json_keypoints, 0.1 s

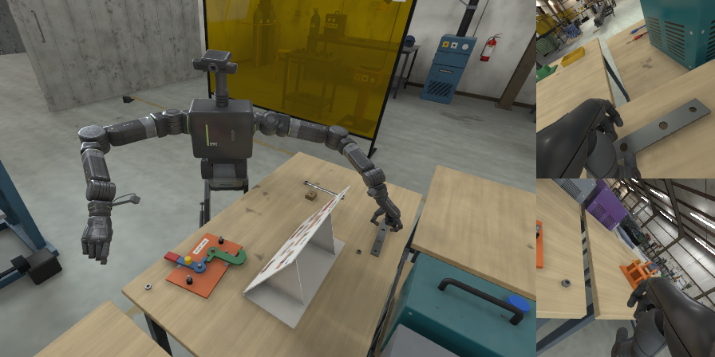R 656 -342 96, 37 -7 -93, 89 31 33, 21, tips 16 22 107, 17 72 108, 6 44 74, -10 40 66, -21 39 60. L 484 669 25, 16 -12 -98, -60 -80 0, 27, tips 17 -18 106, 16 -76 108, 6 -44 74, -10 -41 66, -21 -39 59. Base. Camera 1277 63 818, -82 11 -56, 10 99 6
{"right": {"points": [611.3, -333.8, 207.6, 637.8, -348.6, 89.7, 673.9, -335.9, 103.2], "thumb": [16.5, 22.1, 106.6], "index": [16.7, 71.7, 107.7], "middle": [6.4, 43.7, 74.3], "ring": [-9.7, 40.5, 65.7], "little": [-21.4, 39.1, 59.8]}, "left": {"points": [464.8, 684.3, 142.7, 470.2, 650.6, 25.3, 498.4, 688.3, 25.2], "thumb": [16.7, -17.8, 106.2], "index": [16.2, -76.0, 107.8], "middle": [6.0, -43.7, 74.4], "ring": [-9.6, -40.6, 66.1], "little": [-21.4, -38.9, 59.0]}, "base": [0.0, 0.0, 0.000]}

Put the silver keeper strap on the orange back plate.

{"right": {"points": [612.1, -334.1, 207.0, 638.6, -348.7, 89.1, 674.7, -336.0, 102.6], "thumb": [17.3, 21.5, 106.8], "index": [16.3, 72.1, 107.6], "middle": [6.4, 43.7, 73.7], "ring": [-9.7, 40.8, 65.3], "little": [-21.1, 39.2, 59.4]}, "left": {"points": [484.1, 670.6, 142.8, 489.6, 636.9, 25.4, 517.5, 674.8, 25.3], "thumb": [16.6, -17.5, 106.1], "index": [16.0, -76.4, 107.6], "middle": [6.0, -43.7, 74.5], "ring": [-9.6, -40.6, 66.2], "little": [-21.2, -39.0, 59.1]}}
